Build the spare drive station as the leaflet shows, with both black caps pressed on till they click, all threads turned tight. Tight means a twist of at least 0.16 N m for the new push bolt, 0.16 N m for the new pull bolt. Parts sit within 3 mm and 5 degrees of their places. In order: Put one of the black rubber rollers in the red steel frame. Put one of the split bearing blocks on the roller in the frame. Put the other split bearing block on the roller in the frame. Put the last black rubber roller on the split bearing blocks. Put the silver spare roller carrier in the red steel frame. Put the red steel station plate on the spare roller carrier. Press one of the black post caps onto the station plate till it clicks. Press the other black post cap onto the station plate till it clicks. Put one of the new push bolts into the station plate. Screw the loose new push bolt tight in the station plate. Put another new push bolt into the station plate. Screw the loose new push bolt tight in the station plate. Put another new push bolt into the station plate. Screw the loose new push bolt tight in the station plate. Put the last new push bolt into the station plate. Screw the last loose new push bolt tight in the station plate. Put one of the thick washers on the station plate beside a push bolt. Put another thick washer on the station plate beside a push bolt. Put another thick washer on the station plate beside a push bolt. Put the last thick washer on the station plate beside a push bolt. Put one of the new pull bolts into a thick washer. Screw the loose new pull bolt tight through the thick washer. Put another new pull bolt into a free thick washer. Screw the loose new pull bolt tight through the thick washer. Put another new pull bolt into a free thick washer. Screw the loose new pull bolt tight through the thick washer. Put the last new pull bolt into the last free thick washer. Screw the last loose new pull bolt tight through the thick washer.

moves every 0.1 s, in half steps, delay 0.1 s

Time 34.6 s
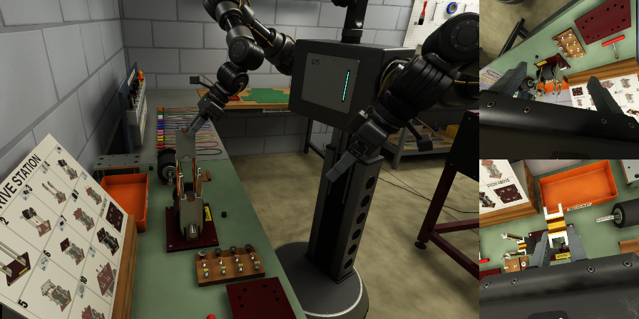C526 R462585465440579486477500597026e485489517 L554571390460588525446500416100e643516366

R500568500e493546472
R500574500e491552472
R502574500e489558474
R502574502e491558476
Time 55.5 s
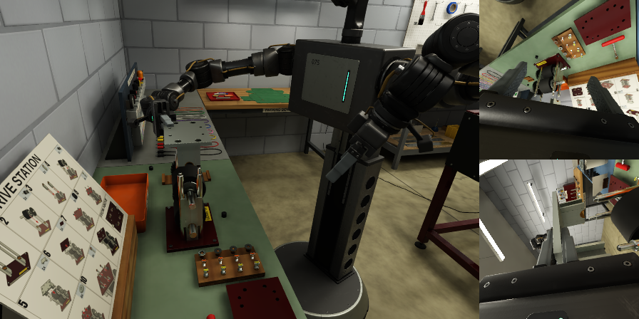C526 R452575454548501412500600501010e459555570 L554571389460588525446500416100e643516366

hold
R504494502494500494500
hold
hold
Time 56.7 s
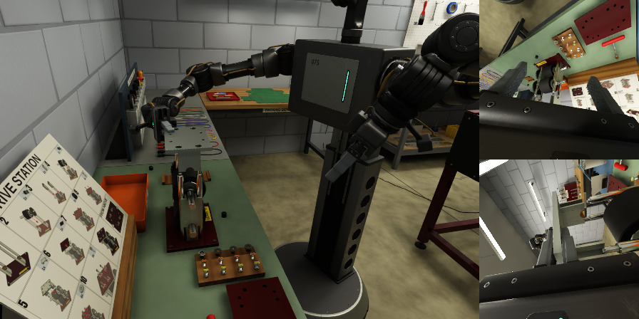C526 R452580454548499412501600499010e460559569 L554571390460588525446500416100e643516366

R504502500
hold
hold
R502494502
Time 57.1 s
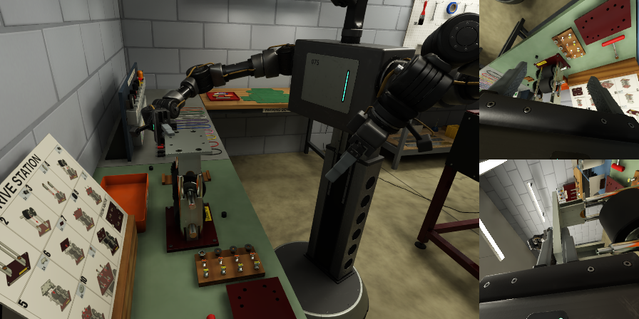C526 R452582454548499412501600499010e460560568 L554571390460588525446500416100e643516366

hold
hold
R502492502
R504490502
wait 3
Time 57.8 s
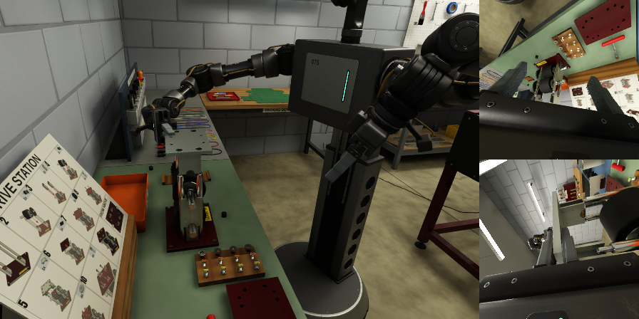C526 R452582454548499412501600499010e460560569 L554571390460588525446500416100e643516366

R500498500
R500502500498500498500
R502508500
R502508500
R504510500
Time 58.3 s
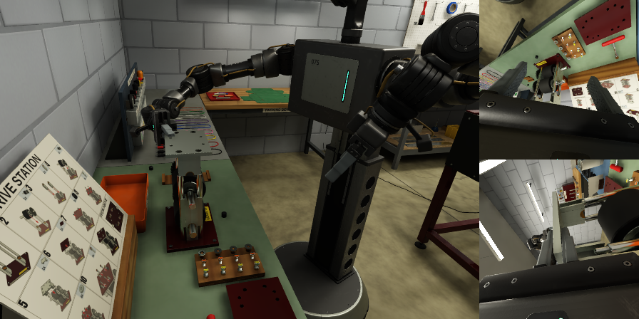C526 R452583454548500412500600500010e460560568 L554571390460588525446500416100e643516366

R502508500
R502504500
hold
hold
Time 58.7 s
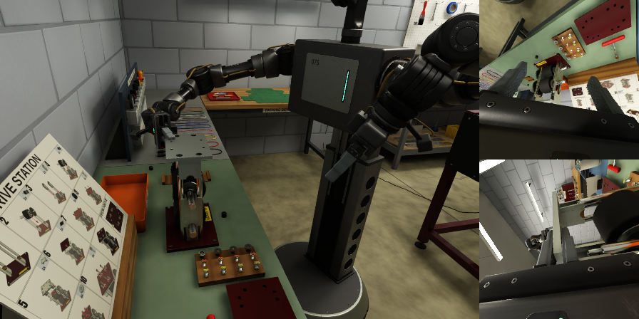C526 R452586454548500412500600500010e460561568 L554571390460588525446500416100e643516366

hold
R502512502
R502532502496500496500
R502550500496500494500
R502550500
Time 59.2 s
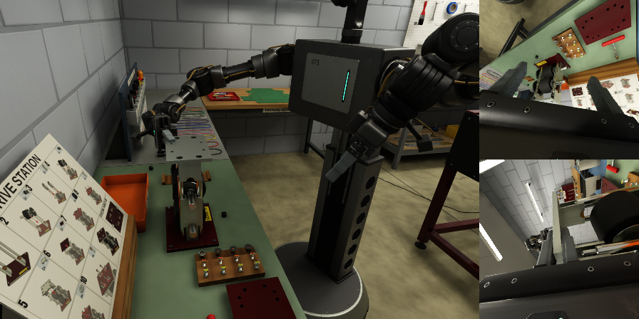C526 R452589454548500412500600500010e461563567 L554571390460588525446500416100e643516366

R502546500
R502540500
R502528500
R502520500498502498500
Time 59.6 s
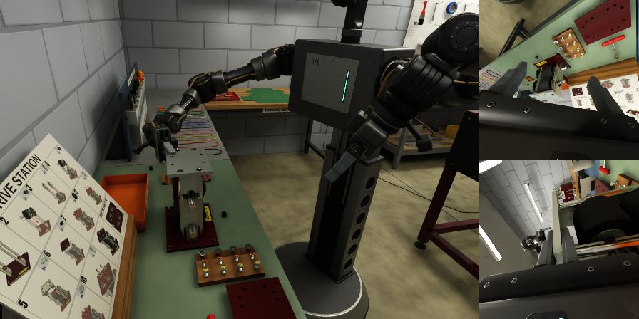C526 R452599454548499412501600500010e463569564 L554571390460588525446500416100e643516366

hold
R502502500500500502510
R502500502500500502506
hold
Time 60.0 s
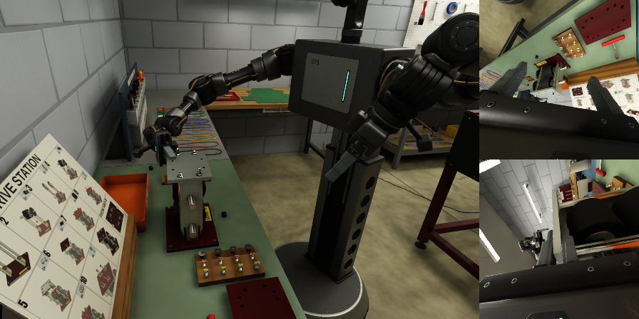C526 R452602454548500412500600500010e463571563 L554571390460588525446500416100e643516366

hold
R500502500500500498500
hold
hold
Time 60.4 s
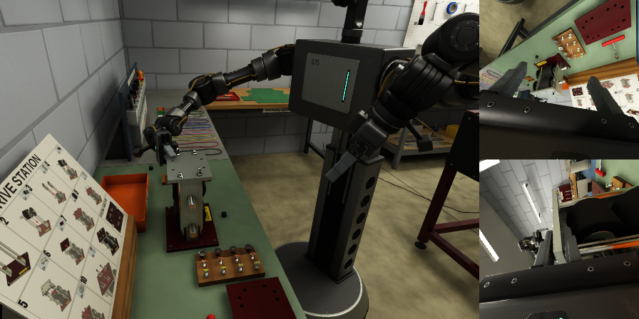C526 R452602454548500412500600500016e463571563 L554571390460588525446500416100e643516366

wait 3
R500502500
hold
R500502500
hold
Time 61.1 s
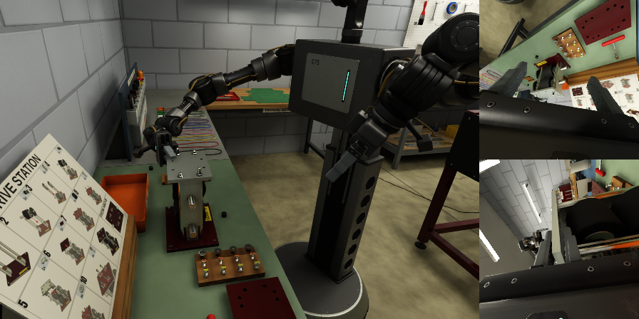C526 R452602454548500412500600500016e463571563 L554571390460588525446500416100e643516366

hold
R487500522 L492522492506482504460
R474500545 L485548483512464508460
R464500565 L479584473522440515460
R466498567502500498500 L475604471527426521460
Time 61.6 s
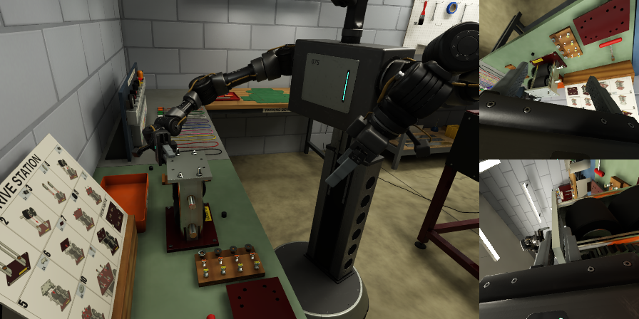C526 R451602456548500412500600500016e463571565 L553573389457587524452501412097e645520366

R468496569512502492500 L477618469535416525460
R474492567525504485540 L481618469541416527460
R484480565539508475540e486426572 L485610471547420532460
R494470566551514470540 L491606474549424534460
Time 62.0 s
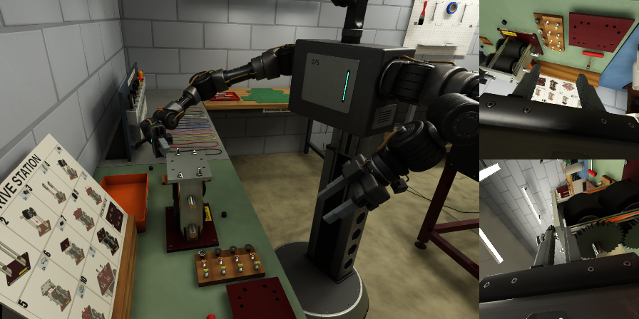C526 R444602471547504412505600507016e462567574 L548595383435575513502519402060e654533367

R506462564557518464540 L497606476553428538500
R516462563557522464540 L503604476555432540465e494552500
R520464559555524464540 L507604476559438542500
R520466559555528466537 L509604474561442544500
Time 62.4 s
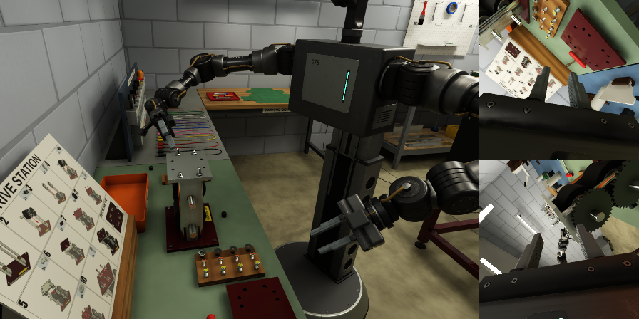C526 R444596481541523412525590535055e461549590 L546613379419558502533549420031e657544369

R520466557553532466500 L509614476564448548500
R524464557553534466500 L507618476566452550500
R526464557549536468500 L499618476564460550500
R526462557549540470500 L489610478558466548500
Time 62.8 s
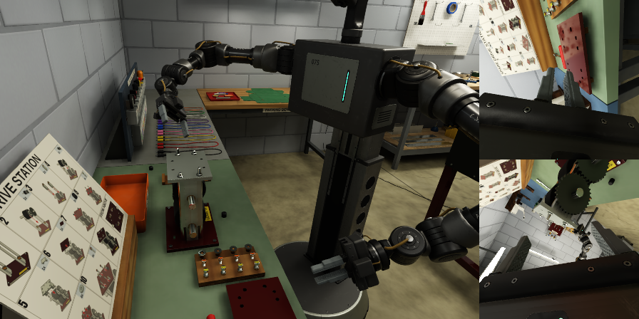C526 R448589494530548417557561556100e465537603 L547636374406532487534588467017e646564369

R526464559547544472500 L473580481543476538500e438628554
R526460559545546472500 L460546487527486525500e449582540
R526460561543548473500 L466516489512492512500
R526460563543552475500 L484506497
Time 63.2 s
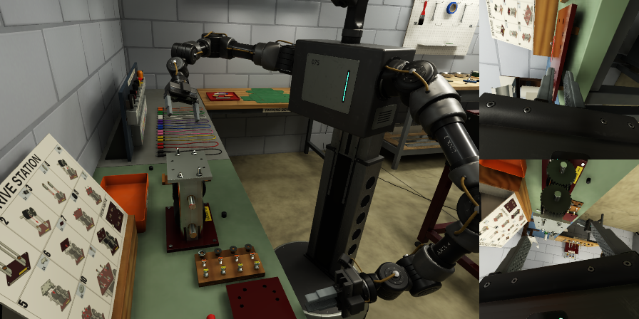C526 R453582505519567428581530550100e469528612 L543652370403513478513599500017e635588378

R530458565541554477500e519452521
R534456567539556481500e517456517
R532462563533552485500e516464513
R524474553526542489500e512470510
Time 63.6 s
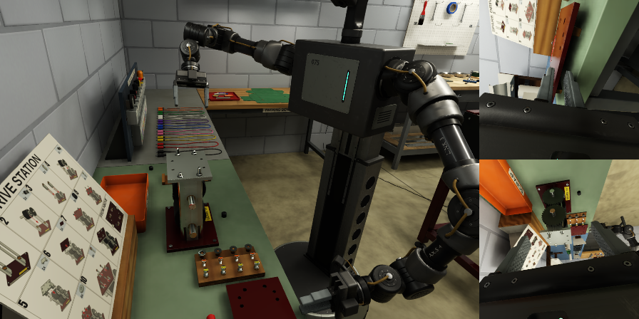C526 R459574518507582443597507522100e473520616 L541653369403512477511599503017e633590379

R513486532516526493500e506480502
R506494512
hold
hold
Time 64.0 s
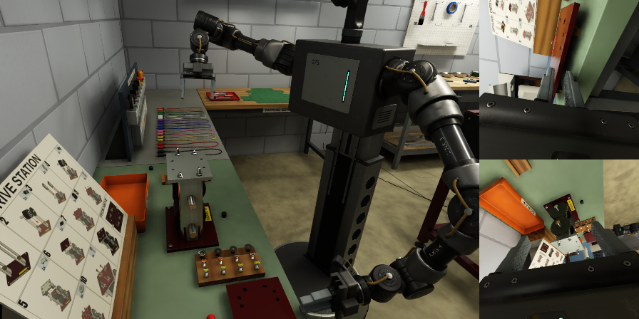C526 R462571525501588453600501502100e475517618 L541653369403512477511599502017e633590379

L500500500
L498500500
L492502498
L484502497502500500500
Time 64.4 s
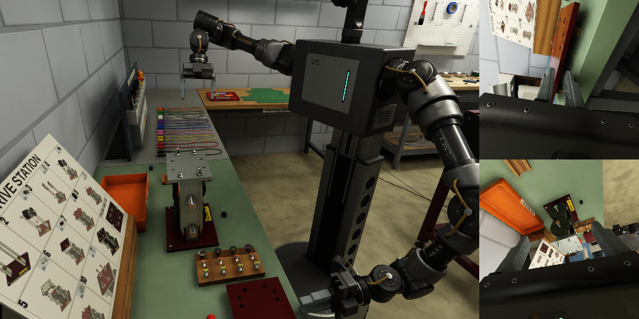C526 R462571525501588453600500503100e475517617 L541653369403512477512599502017e633590379

R500500500 L476502495
L474502495
L472504495
L472504495
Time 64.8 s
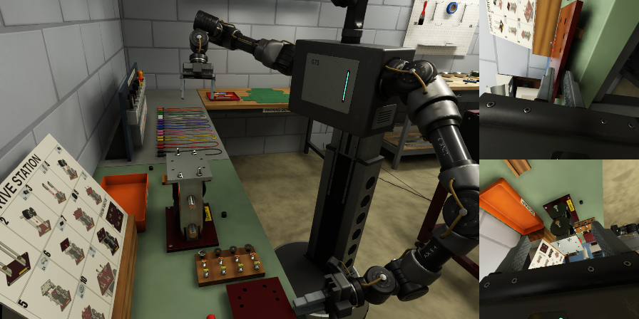C526 R462571525501588453600500503100e475517617 L536653368403512477511599503017e631590379

L472502493
L474502493
L474502495
L476502495498500504500
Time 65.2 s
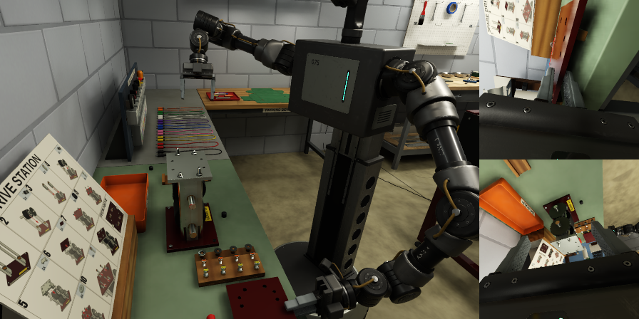C526 R462571525501588453600500503100e475517617 L532654367403512477511599503017e627592380

L478500493498500510500
L482498495497500516500
L490500498498500512500
hold
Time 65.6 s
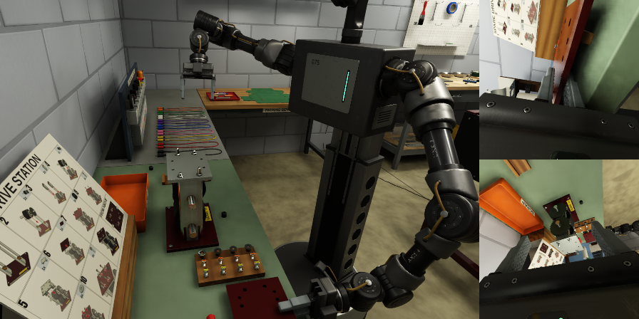C526 R462571525501588453600500503100e475517617 L527653366403505477505600502016e624596383

L500502500
hold
L500502500500500500484
hold
hold
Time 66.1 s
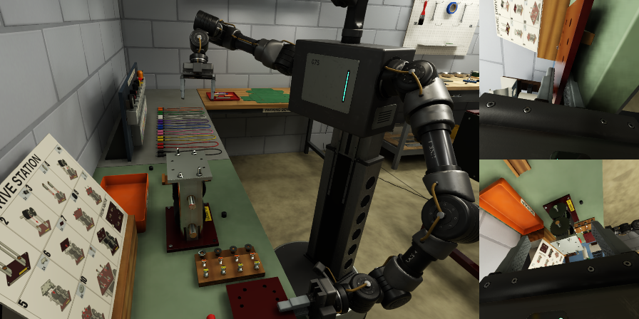C526 R462571525501588453600500503100e475517617 L527653366403504477504600501014e623597384

hold
hold
hold
hold
